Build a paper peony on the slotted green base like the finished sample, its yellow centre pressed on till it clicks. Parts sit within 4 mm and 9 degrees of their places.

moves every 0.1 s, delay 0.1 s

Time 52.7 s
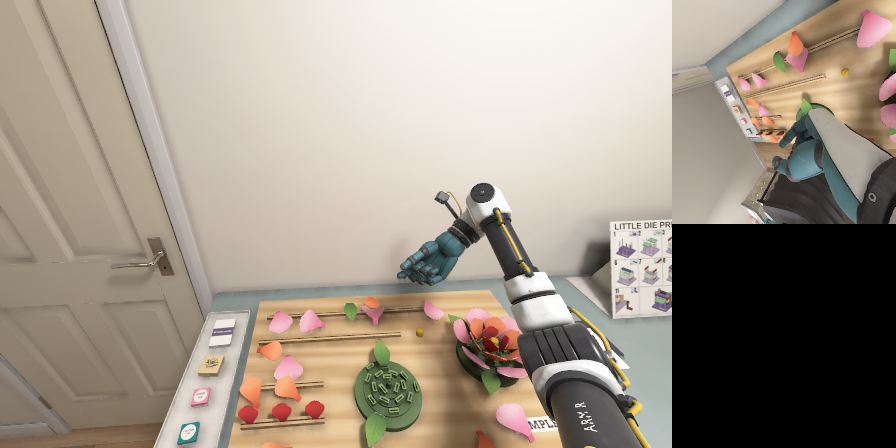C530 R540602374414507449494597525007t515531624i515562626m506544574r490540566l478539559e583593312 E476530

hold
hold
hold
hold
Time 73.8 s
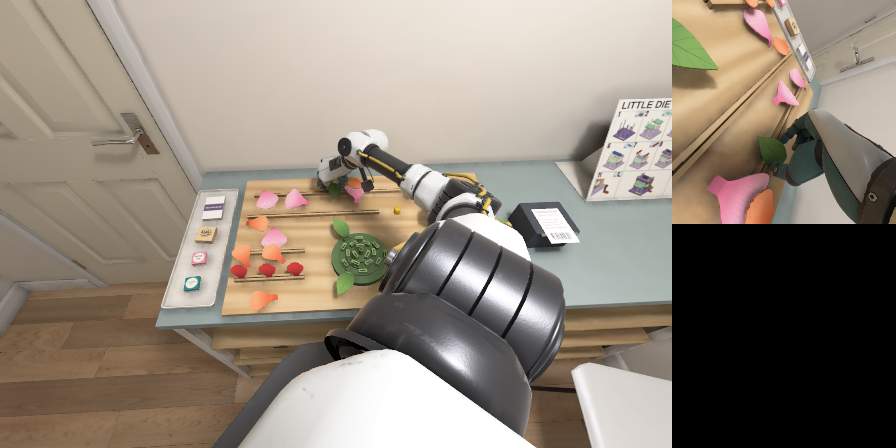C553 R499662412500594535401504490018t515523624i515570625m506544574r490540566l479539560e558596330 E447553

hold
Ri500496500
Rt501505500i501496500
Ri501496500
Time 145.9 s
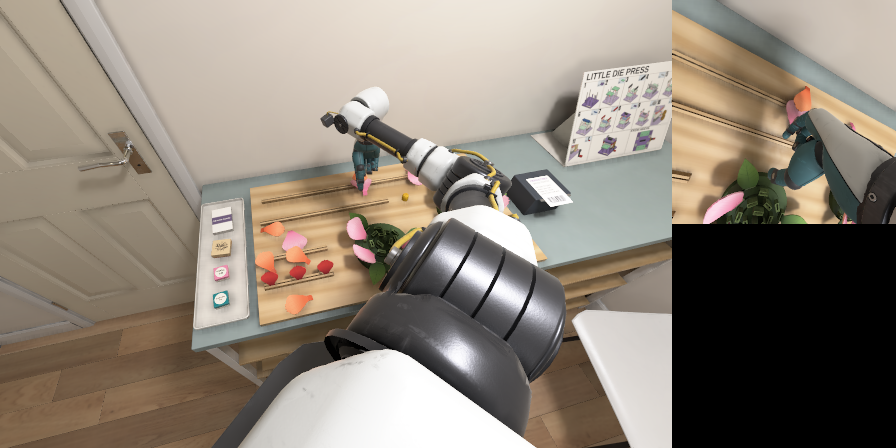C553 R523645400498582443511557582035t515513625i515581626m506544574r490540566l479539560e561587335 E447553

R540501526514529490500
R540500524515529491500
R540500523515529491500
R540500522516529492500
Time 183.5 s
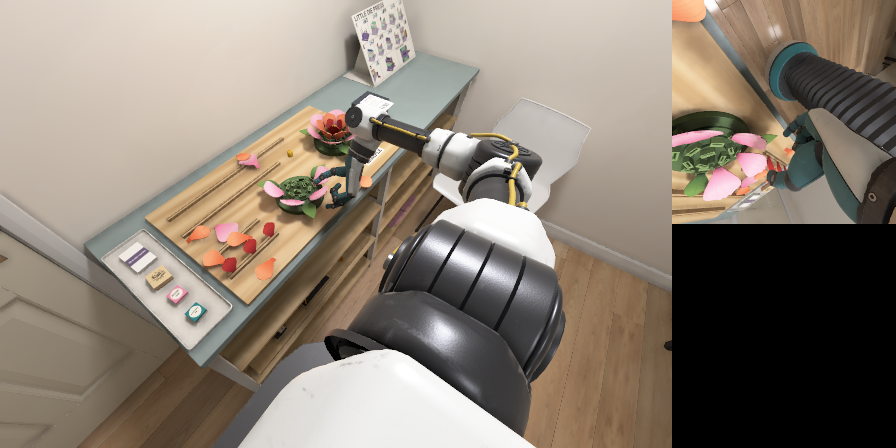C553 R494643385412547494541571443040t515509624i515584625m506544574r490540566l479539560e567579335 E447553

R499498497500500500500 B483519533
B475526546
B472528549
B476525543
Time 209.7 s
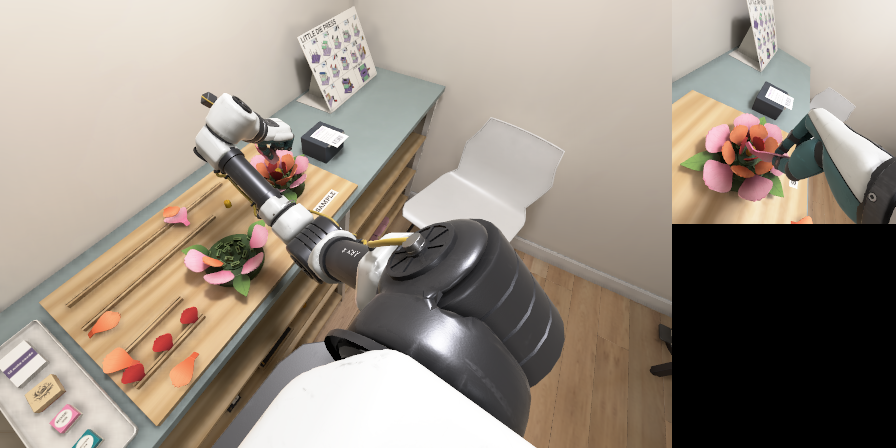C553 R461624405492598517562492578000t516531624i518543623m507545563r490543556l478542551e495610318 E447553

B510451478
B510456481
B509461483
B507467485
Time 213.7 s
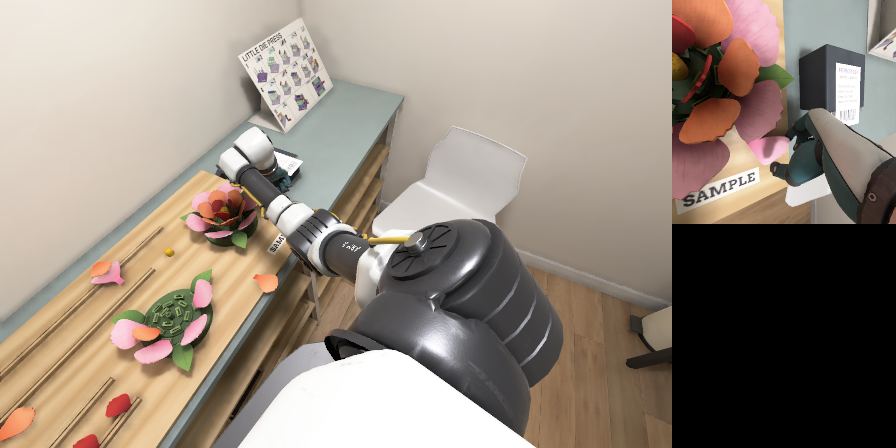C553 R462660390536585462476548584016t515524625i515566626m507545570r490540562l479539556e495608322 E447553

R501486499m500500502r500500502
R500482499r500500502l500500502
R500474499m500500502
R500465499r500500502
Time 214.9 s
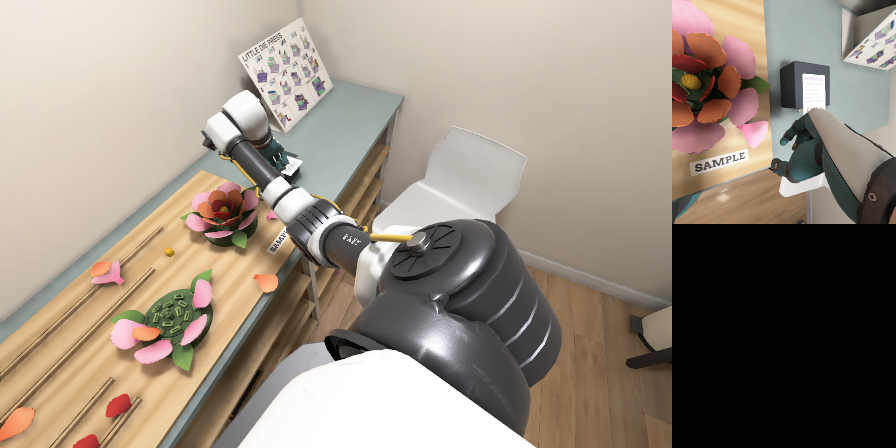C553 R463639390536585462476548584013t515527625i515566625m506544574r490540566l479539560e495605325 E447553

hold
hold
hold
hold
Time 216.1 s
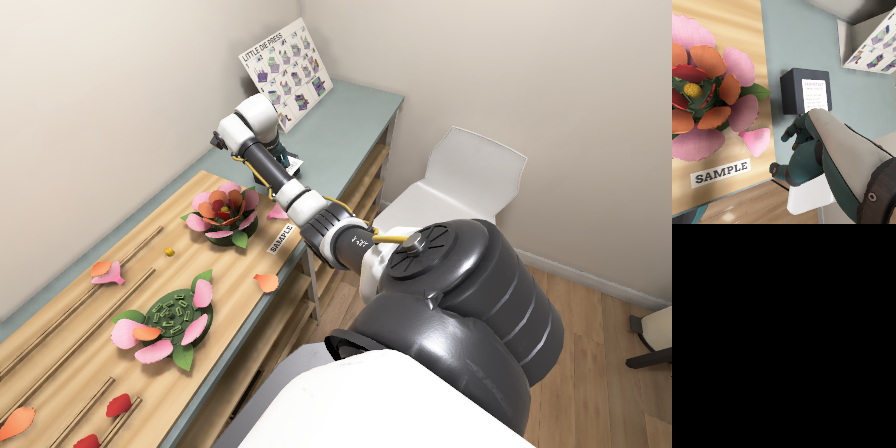C553 R462643393518592465465539585034t515513625i515581626m506544574r490540566l479539560e507609326 E447553

R502512503504499533500
R502511500503499534500
R503510497502499534500t500499500
R504510495502501534500
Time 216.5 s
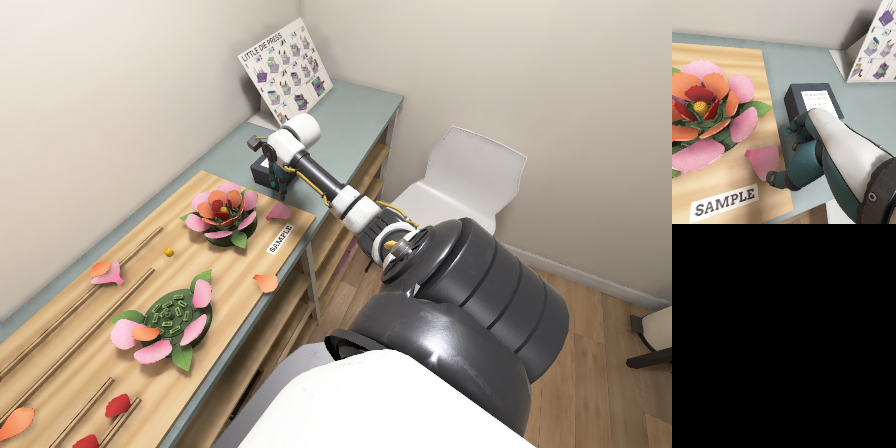C553 R460648394476592469450516585042t515508625i515586625m506544574r490540566l479539560e534612325 E447553

R505514493502502532500
R506519492502503529500
R505523495502503518500
R503523498501502508500
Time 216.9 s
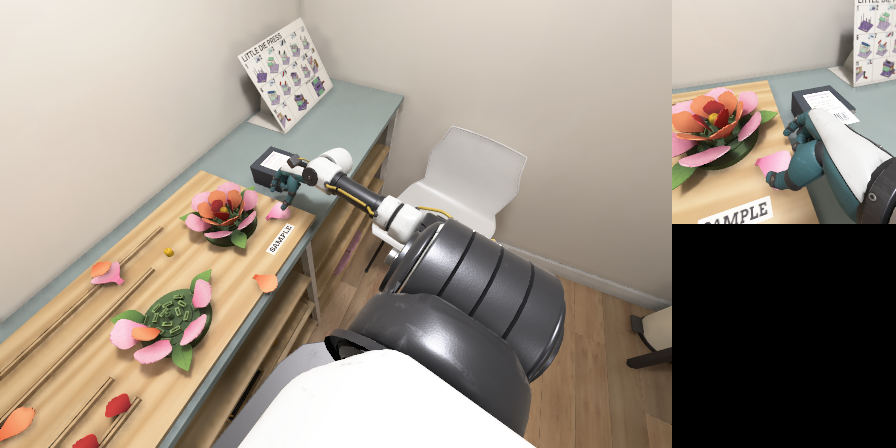C553 R461656392443577472451495587043t515507625i515586625m506544574r490540566l479539560e550611321 E447553

R500514499
hold
hold
hold
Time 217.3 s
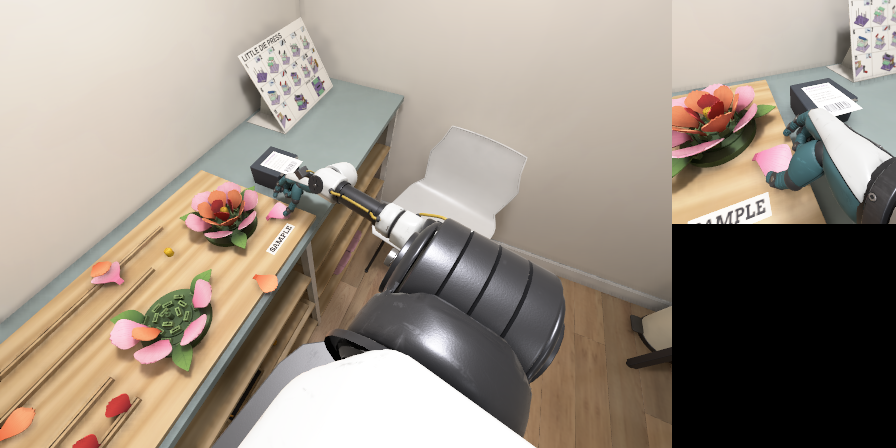C553 R461660392442576473451494587043t515507625i515586625m506544574r490540566l479539560e550612320 E447553

R500500499501500500500
R500502499501499500500
R500506498501499500500
R499508499
R499509499
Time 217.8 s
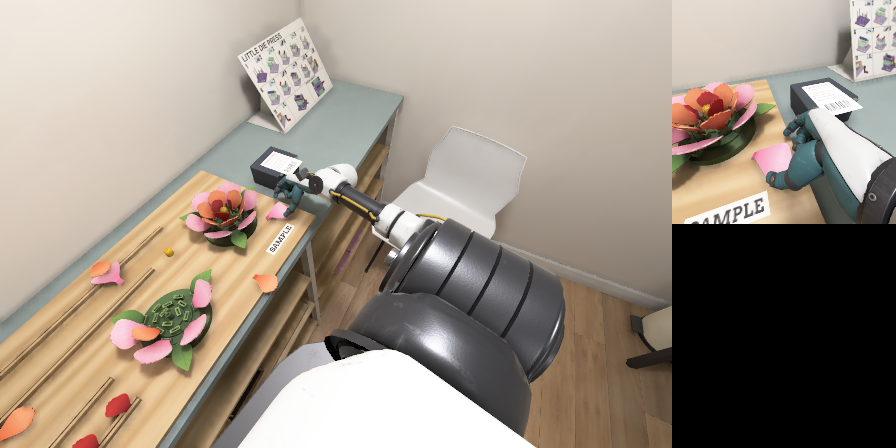C553 R461662392442577473451493587043t515507625i515586625m506544574r490540566l479539560e548613319 E447553

R499507499
hold
hold
Rt498500500
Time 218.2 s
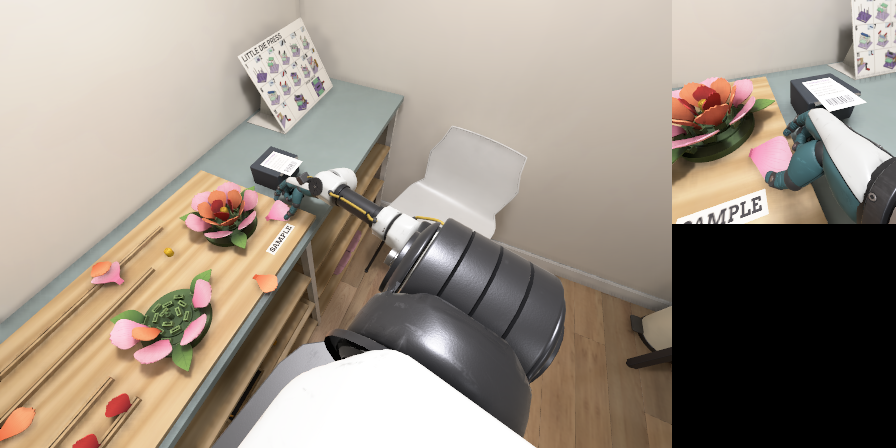C553 R461664392442577473451493587042t517508625i515586625m506544574r490540566l479539560e547613319 E447553

Rt498504500i500495500
hold
Ri500495500
Ri499495500
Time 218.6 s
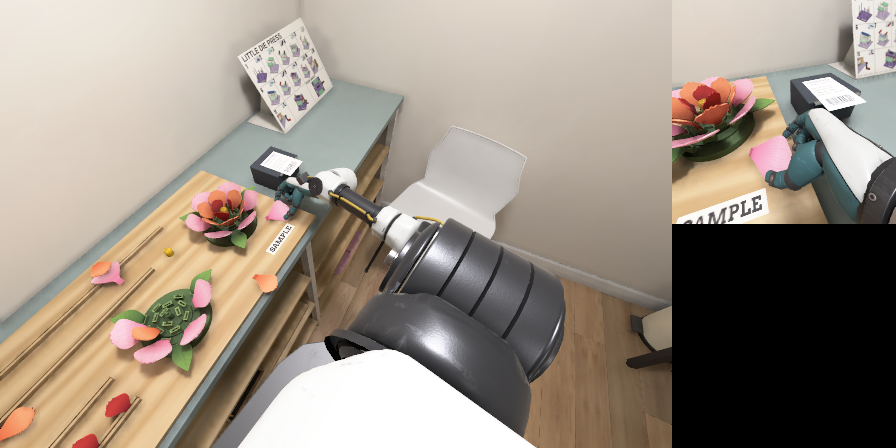C553 R461664392442577473450493587039t517508625i515581625m506544574r490540566l479539560e547613319 E447553

Ri499495500
Rt498499500i500495500
Ri500495500
Ri500495500
Ri500495500
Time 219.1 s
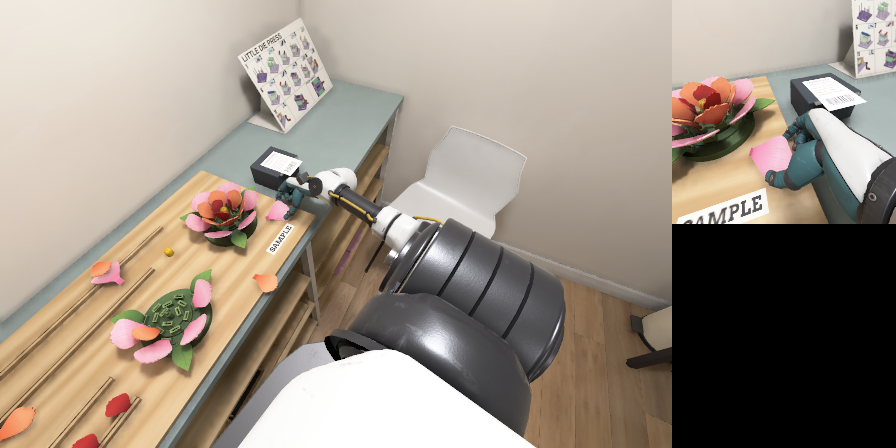C553 R461664392442577473450493587036t517508625i515574625m506544574r490540566l479539560e547613319 E447553

Ri500495500
Ri500494500
Ri500494500
Ri500494500
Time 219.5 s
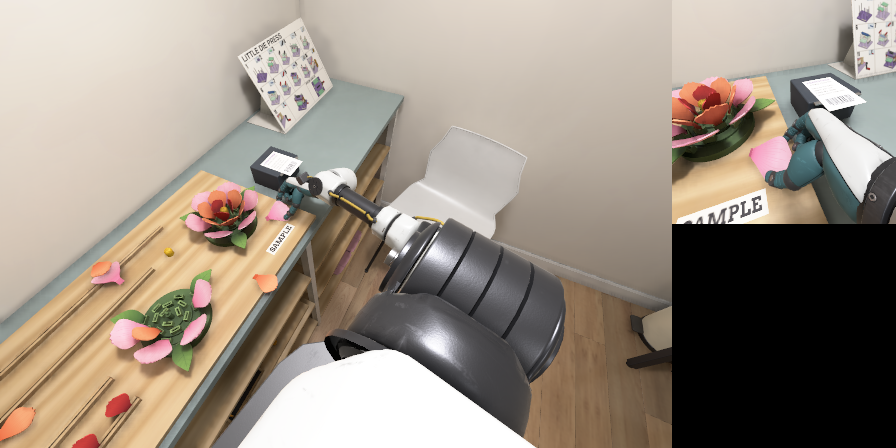C553 R461664392442577473451493587033t517508625i515568626m506544574r490540566l479539560e547613319 E447553

Ri500494500
Ri501494500
R500500498i501494500
Rt498504500i501496499
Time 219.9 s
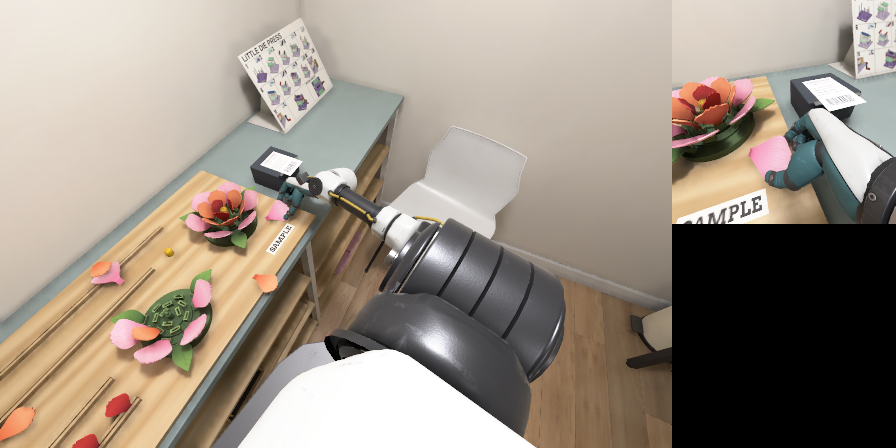C553 R461664392442577473451493587030t517508625i516561626m506544574r490540566l479539560e547613319 E447553

Rt498513499i501490496m500500498r500501498l500500498
Rt499520498i502485494m500500497r500500497
Rt499520498i503486495m500500497l501500497
Rt499517498i502490497m500500497r500500497
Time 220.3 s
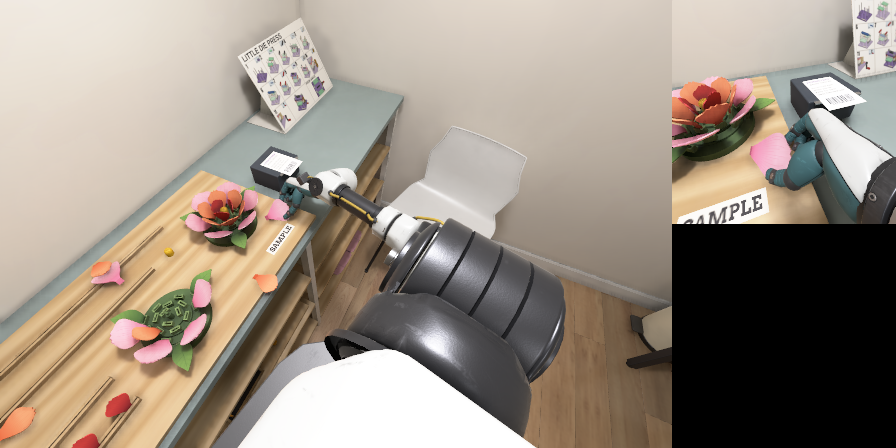C553 R461664392442577473451493587014t519517624i517549622m507544572r491540564l479539558e547613320 E447553

Rt497516497i501491497m500500497r500500497l501501497
Rt497516497i501491497m500500497r500500497
Ri502490497m500500497r500500497l500500498
R499499500t497513497i502489496m500500497r500500497l500500498
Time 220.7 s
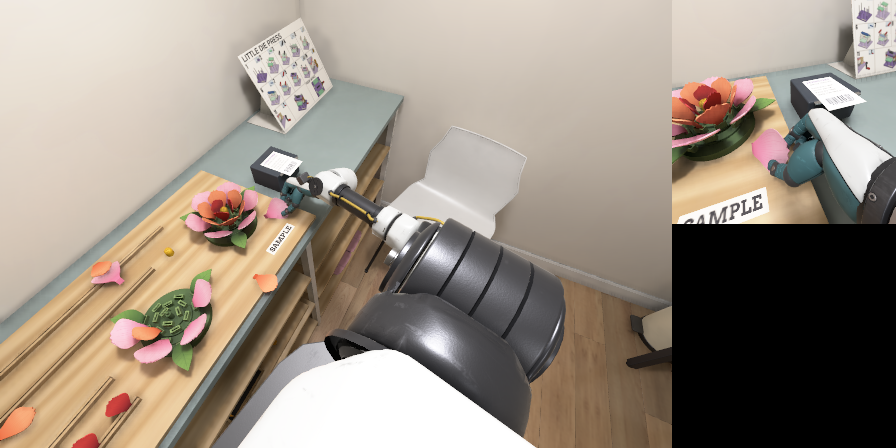C553 R461664392442577473451493587006t520523624i518544622m507544568r491540560l479540555e547613320 E447553

R499498499t496513497m500500497l500500498
R499496499m500500497r499501498l500501498
R499495499t496515497i502489495m500501498
R499495499t497515497m500501498l500501499
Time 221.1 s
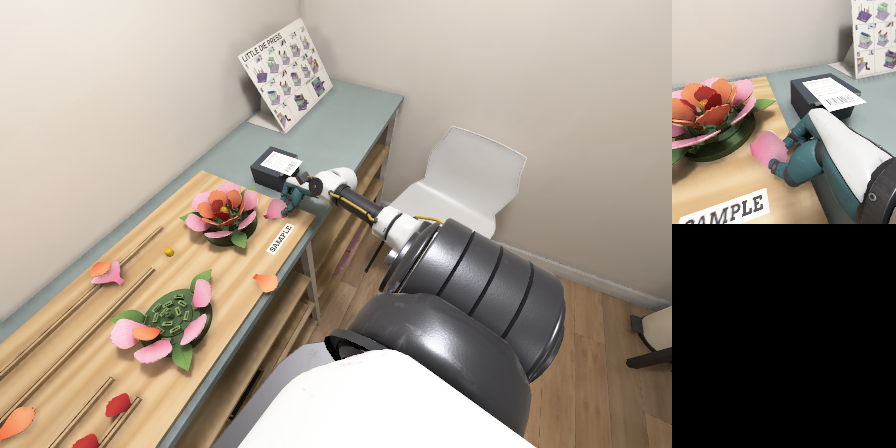C553 R461663392442577473451493587003t518525623i518542622m507544564r490540558l479541552e548613319 E447553

R500495499t499515497i502489495r500501499l500501499
R500494499t500517496i502488494
R499493500t502517496r500502499
R499493499t504512497i501496498
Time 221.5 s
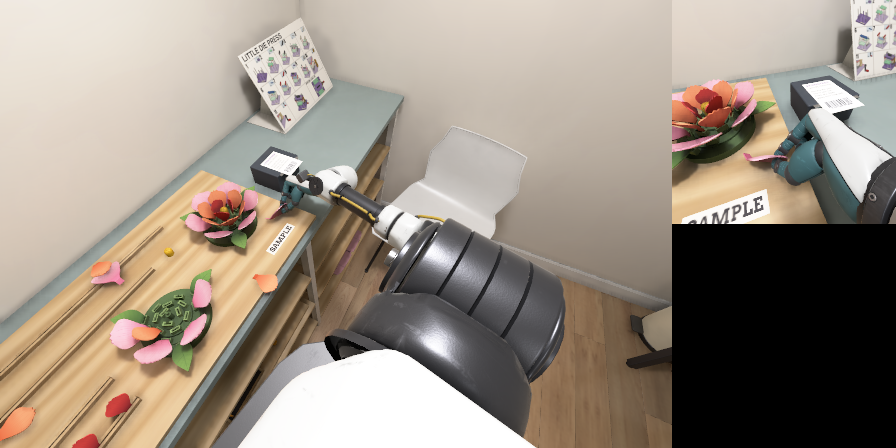C553 R461661392442577473451493587000t514527624i519539621m507545563r490541556l478542551e549612320 E447553

R499493499t505507499i500501500
R500494498
R499494498i500499499m500500501
R499494499t503506499i500497499
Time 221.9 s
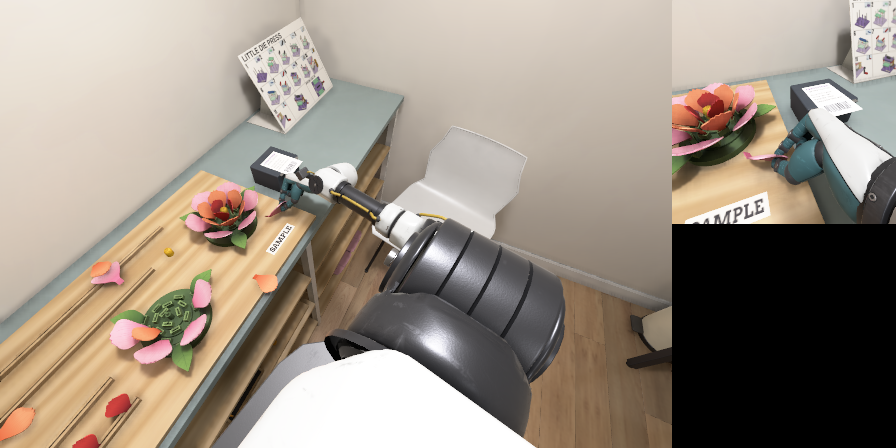C553 R461659392442577473451493587000t516528624i519542622m507545563r490543556l478542551e550612320 E447553

R499493499
R500493499
R500494499
R500494499
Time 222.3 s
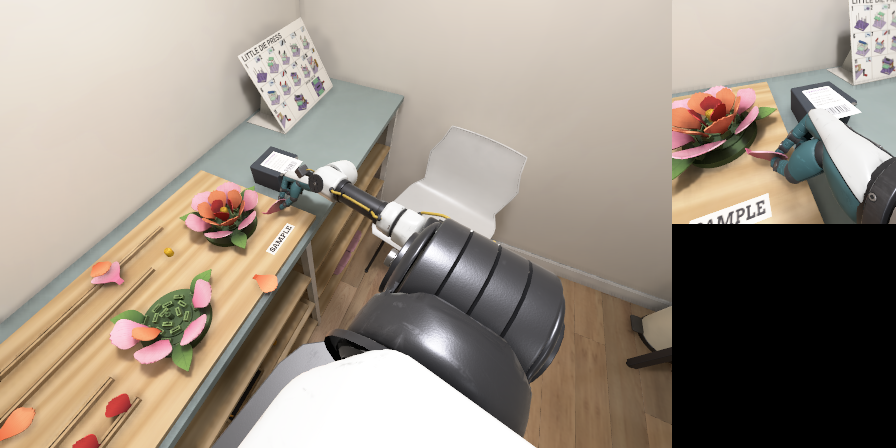C553 R461657392442577473451493587000t517528624i518542622m507545563r490543556l478542551e551611320 E447553

R500494499
hold
R499497499
R499493498
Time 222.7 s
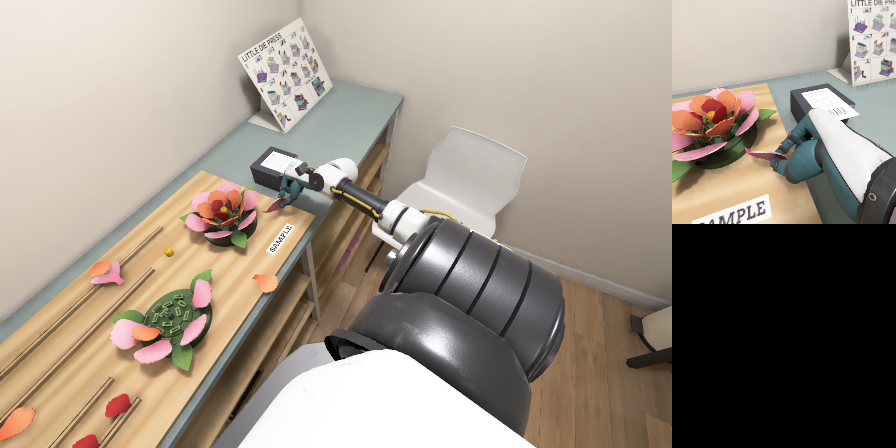C553 R461656392442577473451493587000t517528624i518542622m507545563r490543556l478542551e551610321 E447553

R499484498
R497473494
R492464487
R488462480
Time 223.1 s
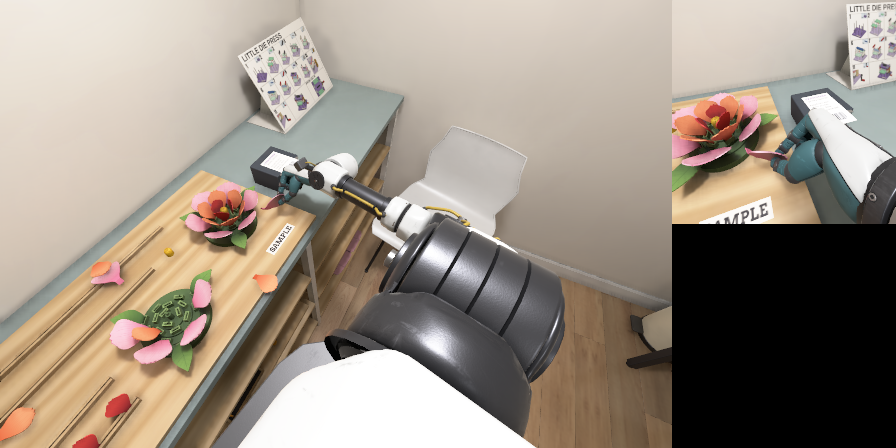C553 R460649390442577473451493587000t517528624i518542622m507545563r490543556l478542551e555607322 E447553

R487465478t503507499i501495498
R489475482t503508498i501494497
R494487490t503510497i501492496
Rt503509498i501494497m500500499
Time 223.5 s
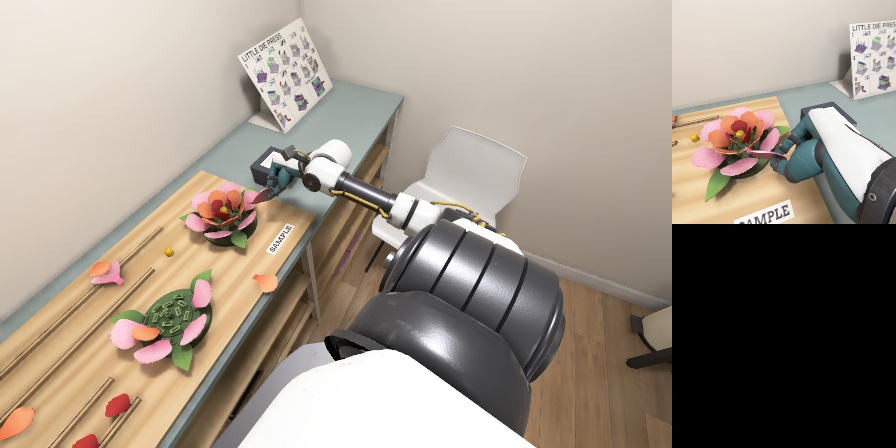C553 R456637383442577473451493587000t518528624i518541622m507545563r490543556l478542551e558606322 E447553

Rt501506499i500497499
Ri499496498
Rm500500501
hold
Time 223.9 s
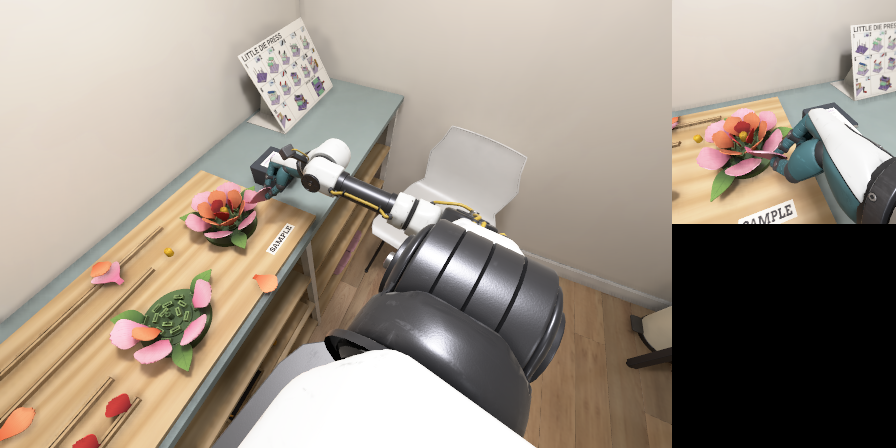C553 R456637383442577473451493587000t518528624i518542622m507545563r490543556l478542551e558606322 E447553

hold
R498499499
hold
hold
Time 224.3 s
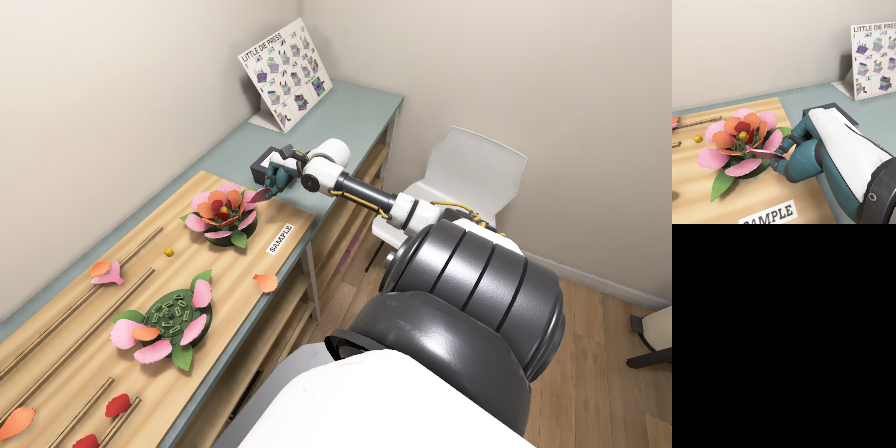C553 R456637383442577473451493587000t518528625i518542622m507545564r490543556l478542551e558606322 E447553

hold
R499484498
R499473497
R499477497
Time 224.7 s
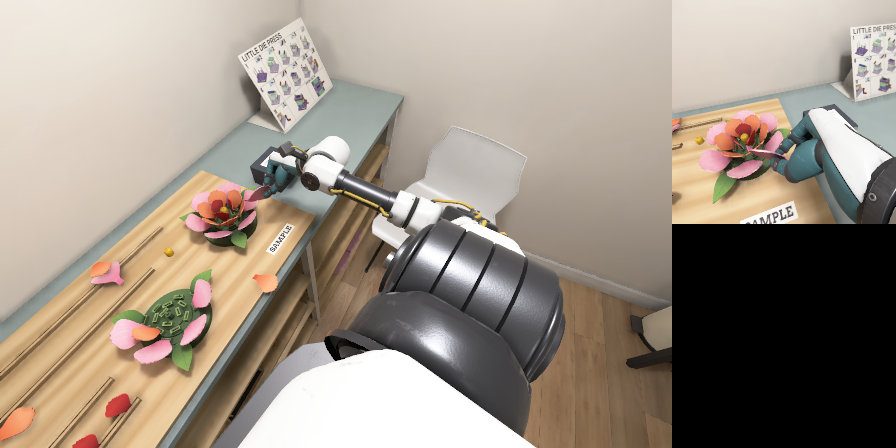C553 R456632383442577473451493587000t518528625i518542622m507545564r490543556l478542551e559603324 E447553

hold
hold
hold
B499503503
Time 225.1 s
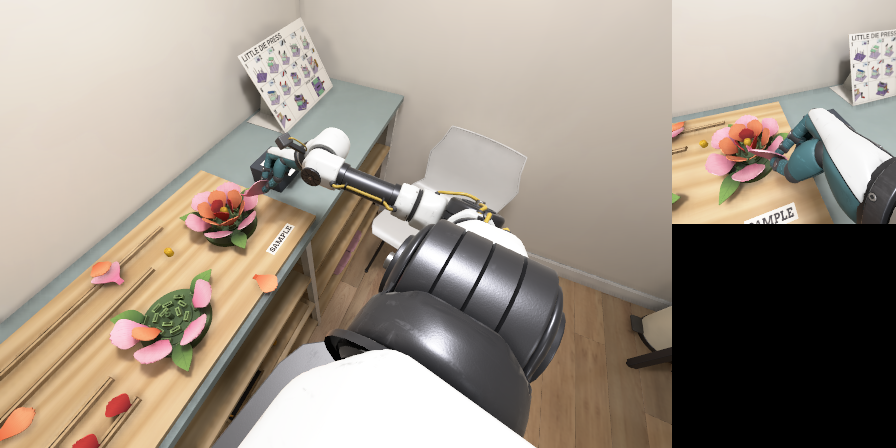C553 R456630383442577473451493587000t518528625i518542622m507545564r490543556l478542551e560602325 E447553

B497511511
B494522522
R497497495501500500500 B491533532
B488542541
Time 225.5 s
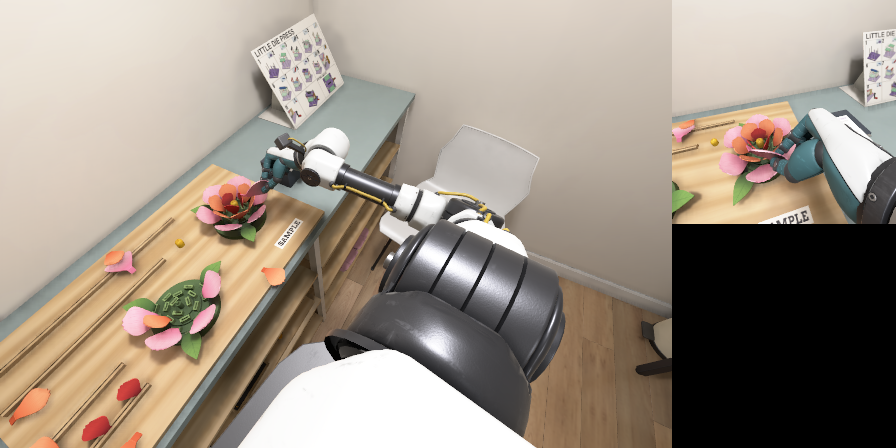C553 R455630381442576473451493587000t518528625i518542622m507545564r490543556l478542551e558602322 E447553

B486548547
B485552551
B485552552
B485550550
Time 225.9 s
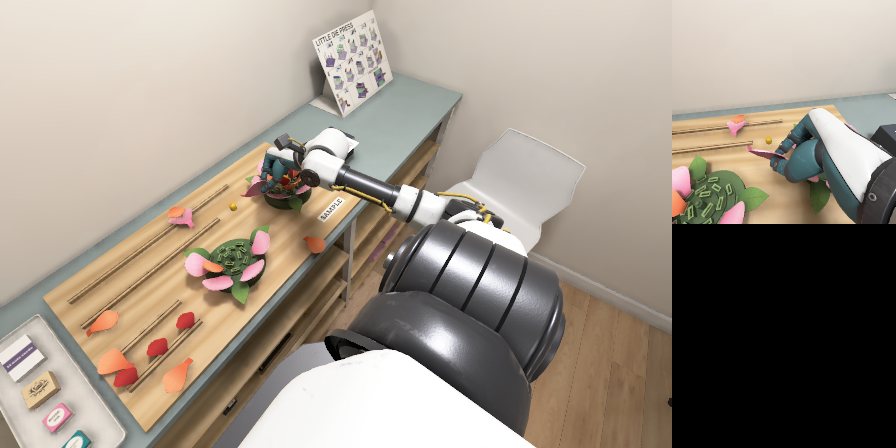C553 R455630382442577473451492587000t518528625i518542622m507545564r490543556l478542551e561602325 E447553

B487545545
B489538539
B491530530
B495519519
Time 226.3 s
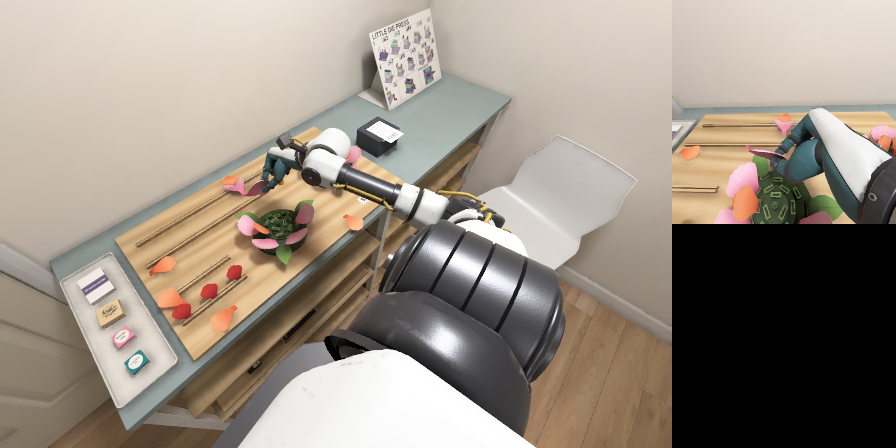C553 R456630384442577473451492587000t518528625i518542622m507545564r490543556l478542551e561602326 E447553

B499508509
B504507508
R500500502 B511516518
B519528532
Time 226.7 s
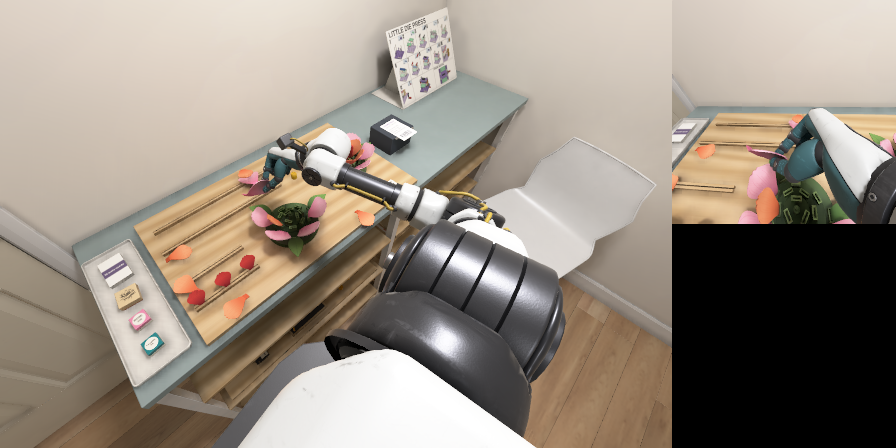C553 R455630383441576473451493587000t518528625i518542622m507545564r490543556l478542551e557602324 E447553

B525538543
B529547551
B531551555
B532551556
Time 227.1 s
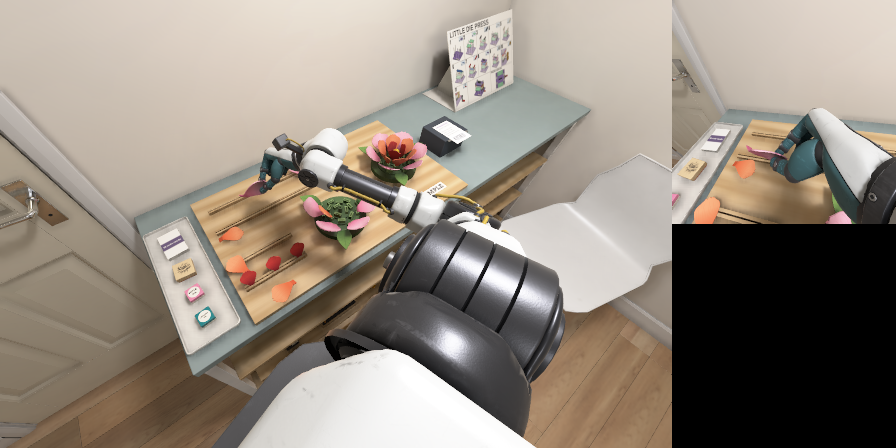C553 R455630382442577473451493587000t518528625i518542622m507545564r490543556l478542551e560603324 E447553

B530548554
B525541546
B520532537
B514521525
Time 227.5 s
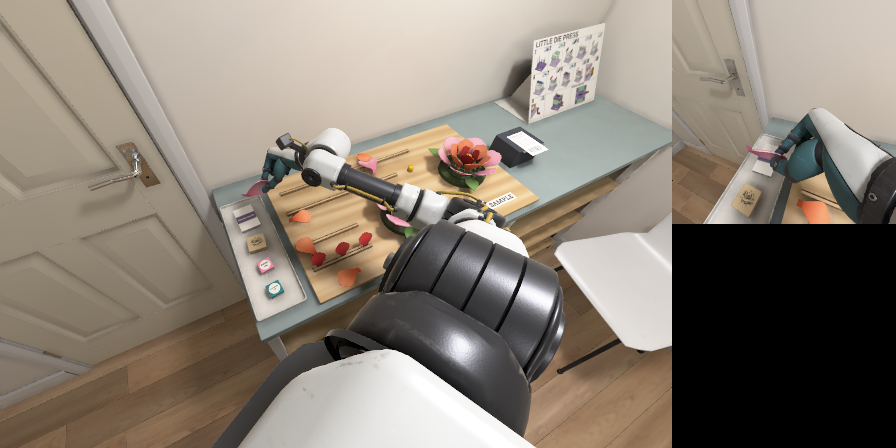C553 R457630383442577473451493587000t518528625i518542622m507545564r490543556l478542551e563601325 E447553

B507510512
hold
hold
hold
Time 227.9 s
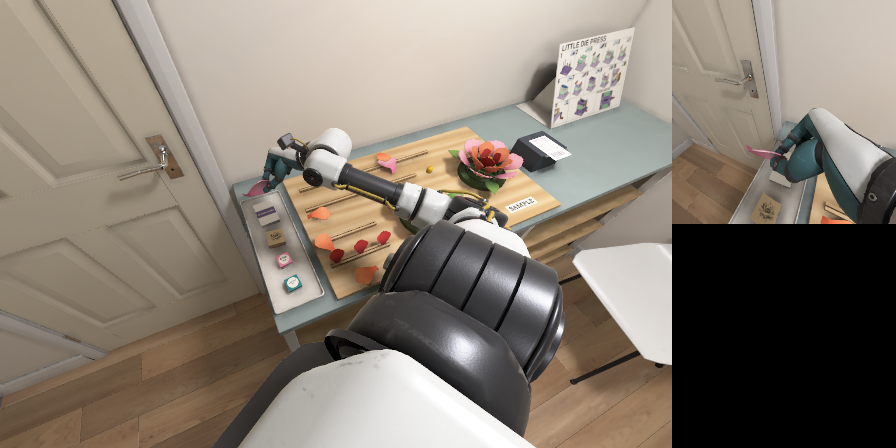C553 R456630383442577473451493587000t518528625i518542622m507545564r490543556l478542551e561601325 E447553

hold
hold
hold
hold
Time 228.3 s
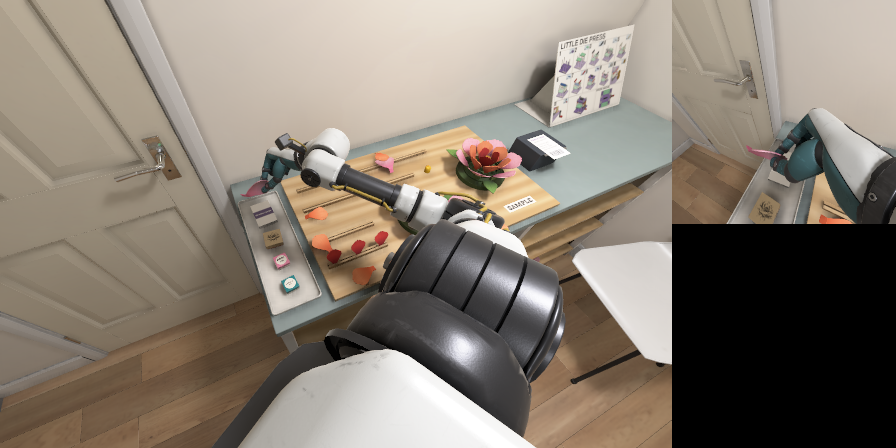C553 R455630382442577473451492587000t518528625i518542622m507545564r490543556l478542551e560602325 E447553

hold
hold
hold
R510500503502498491500
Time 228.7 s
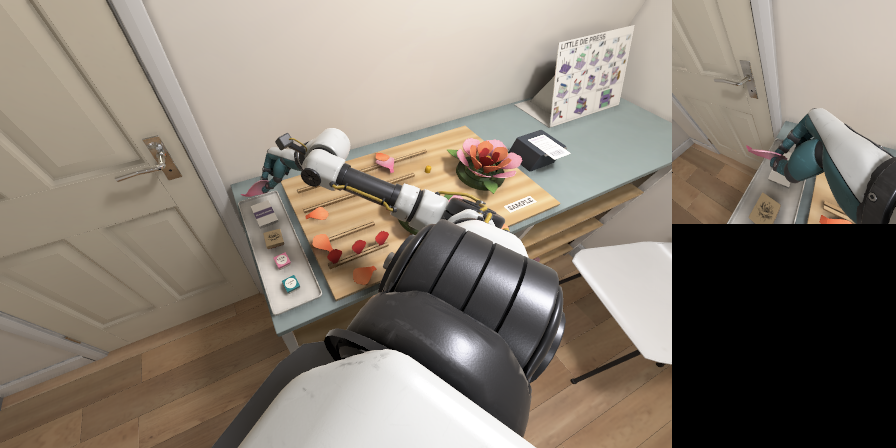C553 R455630383441577473451493587000t518528625i518542622m507545564r490543556l478542551e560602324 E447553

R522501507503495482500
R534501511504493475500
R540502512504493472500
R545501512505492470500t502507498
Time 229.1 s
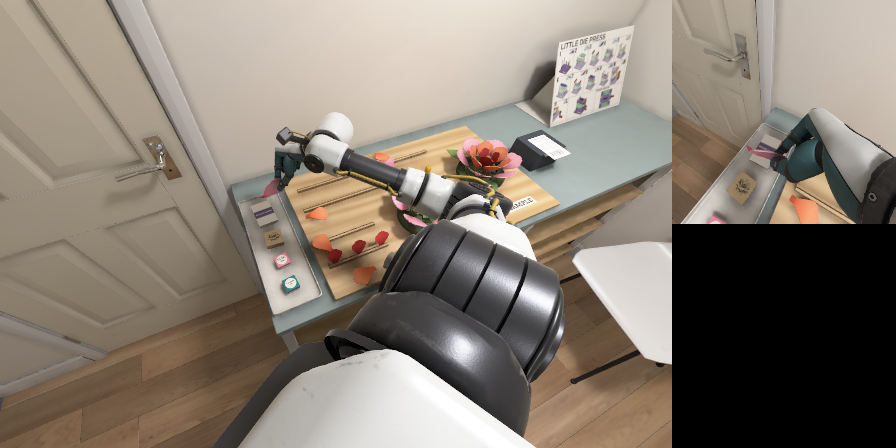C553 R469632387470592474443505582000t518528625i518542622m507545564r490543556l478542551e562593330 E447553

R547501511504492470500t502509497i501494497
R548500510503492471500t503510497i502492496m500500499
R548499509502492472500t503512497i502491495
R548499509502492473500t503514497i502490495
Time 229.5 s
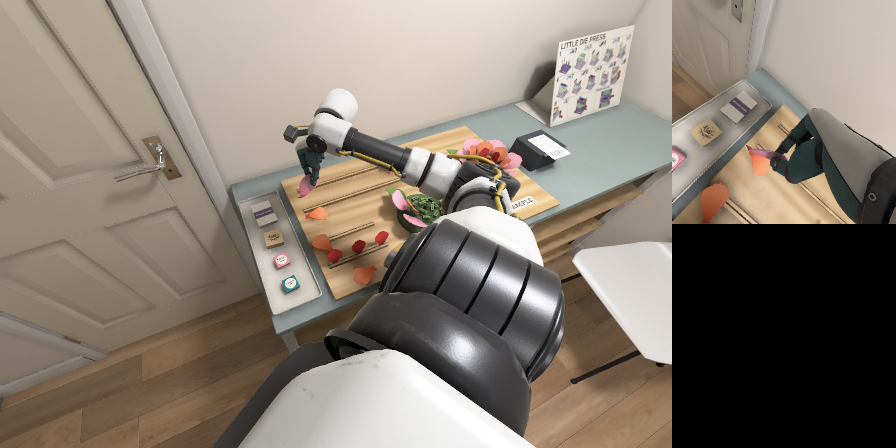C553 R490633392511597477440525576000t518528624i518541622m507545563r490543556l478542551e563588334 E447553

R549499508502492474500t502515496i502489494
R549498507501492475500i502488494
R550498507500492474500t502512497i502490495
R550498507500492475500t502514496i502488494
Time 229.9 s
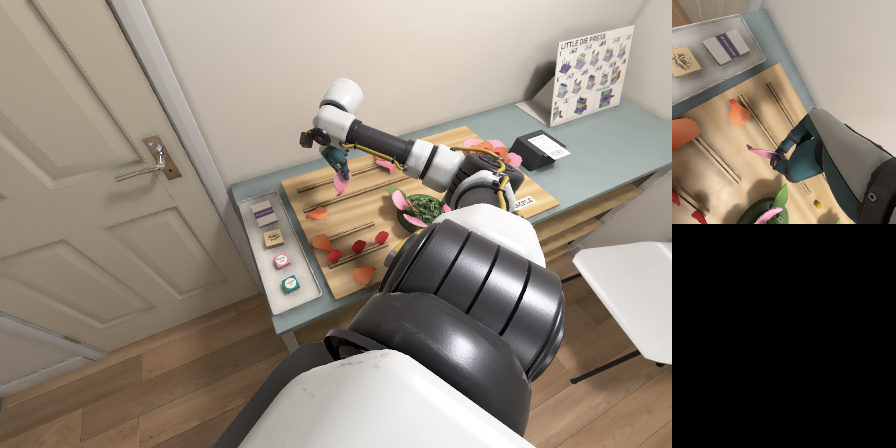C553 R512632395547586482445545570000t518529624i519541622m507545563r490543556l478542551e563586334 E447553

R550499506500492475500t503515495
R551500506499492476500t503512496i502490495
R551503505498493477500t502511497i501493496
R551508504499493479500t502509498i501494497
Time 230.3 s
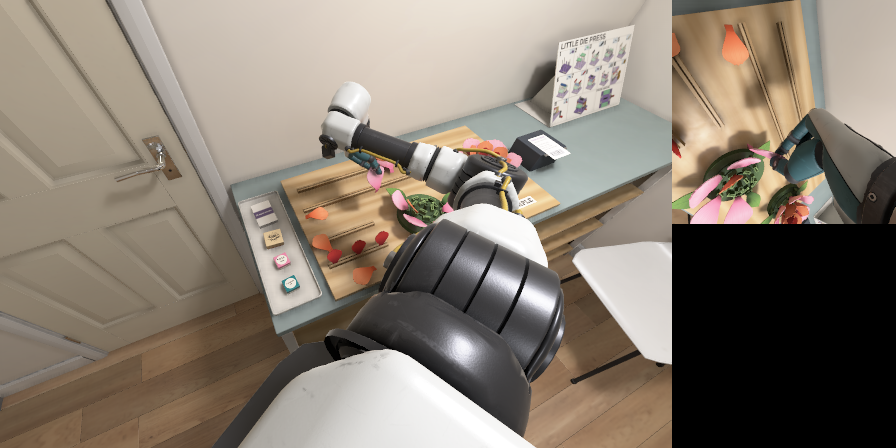C553 R534632399574566488455562564000t519528624i519541622m507545563r490543556l478542551e565585333 E447553

R549513503499493482500t501508498i500496498
R545520502499493488500t500506499i500496498
R537524501499494493500i501496498
R521524500500496497500t501506499i501495498
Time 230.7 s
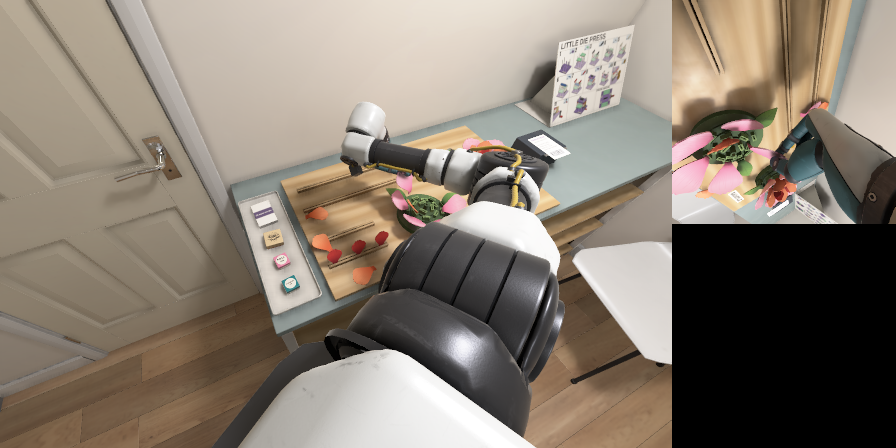C553 R553640400586550494462571559000t518528624i518542622m507545563r490543556l478542551e572580331 E447553

R505521499i501496498
R496513498m500500501
hold
hold
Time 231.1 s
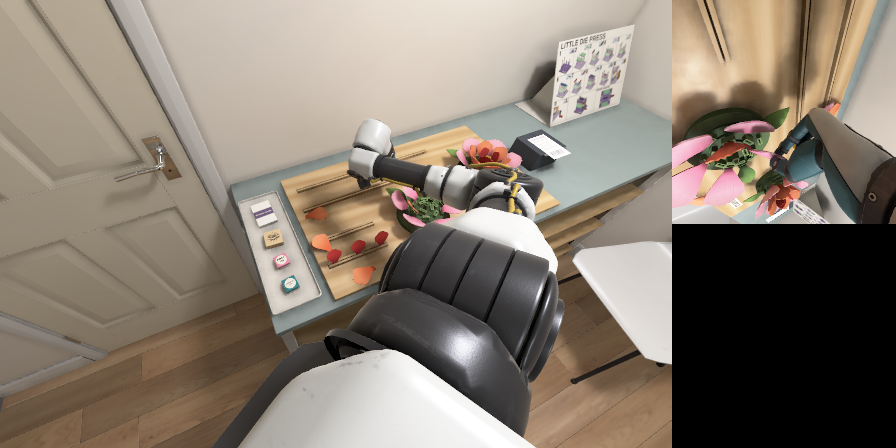C553 R554646400586550495462571559000t519528625i519542622m507545563r490543556l478542551e570588328 E447553

hold
hold
R500501501500499498500
R500503501500499496500
R499504499499499496500
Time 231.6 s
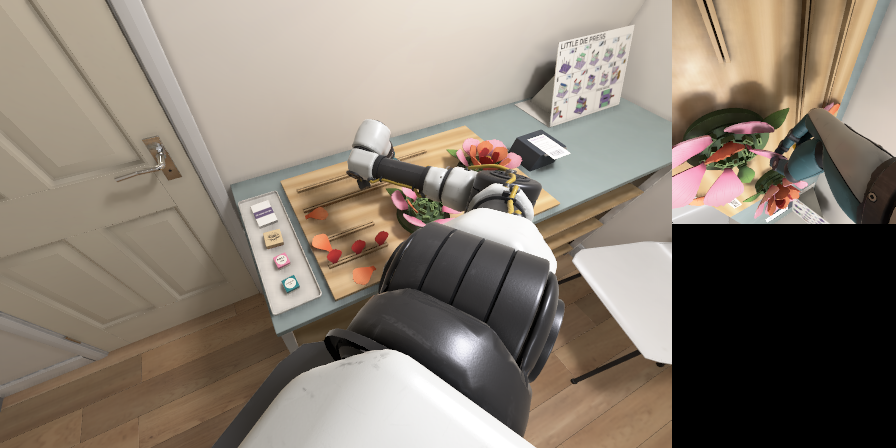C553 R554647401587549496462572558000t519529625i519542622m507545564r490543556l478542551e568592327 E447553

R499502499
R499501499
R500501499
R500502499
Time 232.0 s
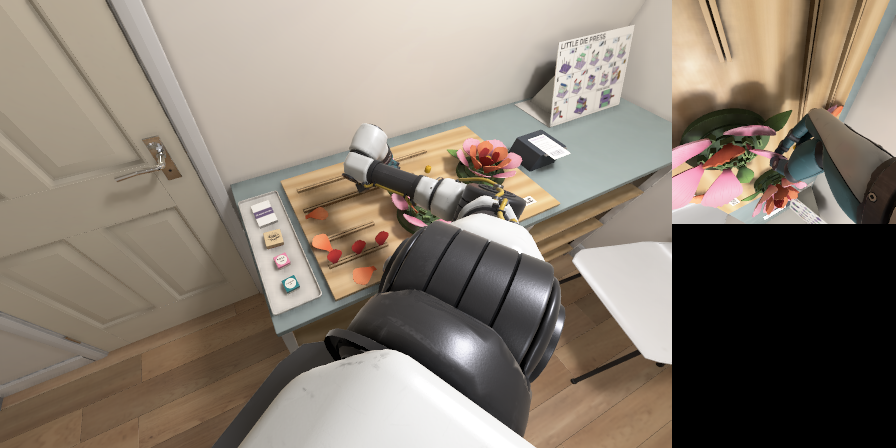C553 R554648401589546496464573558000t519529625i519542622m507545564r490543556l478542551e566595326 E447553

R500503499
R500503499
R500503498
R500503498
